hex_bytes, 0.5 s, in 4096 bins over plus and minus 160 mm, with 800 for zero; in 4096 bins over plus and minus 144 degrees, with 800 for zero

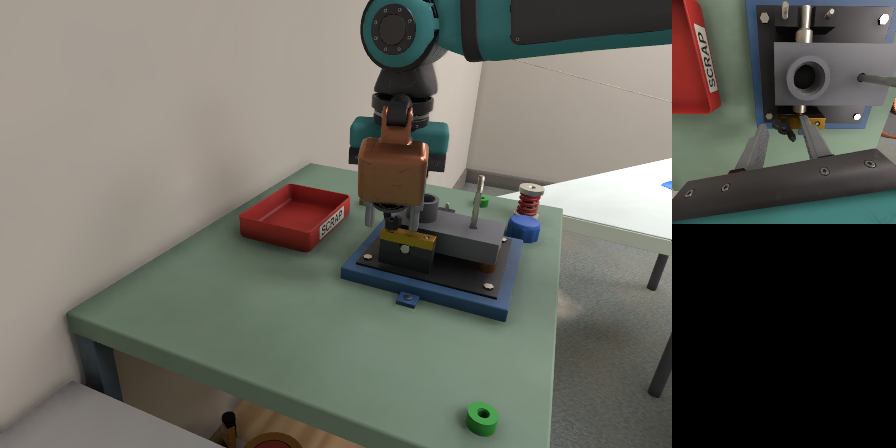R 80 256 561, 1 100 0, 98 -1 -18, 44. Camera 1190, 2 43 90, 100 -4 0

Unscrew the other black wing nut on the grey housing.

7FE8047FA7FE803B5999C
